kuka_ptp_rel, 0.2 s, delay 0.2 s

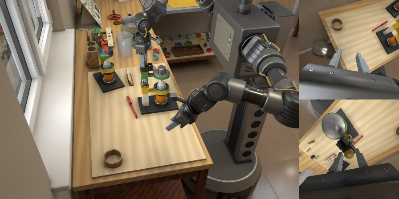R joints 132 -11 -132 82 -44 47 -150, 537 17 300, 0 0 -100, 40 92 0, 38. L joints 120 81 -112 121 -59 4 -82, 488 414 246, 47 -33 -82, -58 -82 0, 44. Torso joints 720. Base. Camera 701 1213 1046, -12 -76 -63, -99 17 -2

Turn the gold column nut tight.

R: PTP_REL {A1 0.02, A2 0.00, A3 0.13, A4 0.10, A5 -0.08, A6 -0.10, A7 0.29}
R: GRIP(22.9)
